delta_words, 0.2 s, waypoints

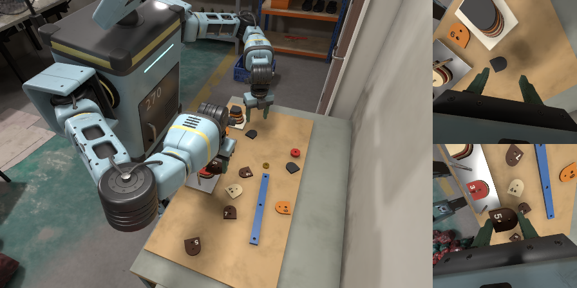R -26 660 519, 0 100 -1, 90 0 -43, 53. L 143 734 834, 0 100 0, 97 0 23, 65. Base. Camera 840, -3 73 68, 100 4 0

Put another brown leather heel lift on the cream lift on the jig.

R right 1 away 65 tipaway 1 ccw 1 close 9 L right 13 down 22 away 10 ccw 3 B500500500
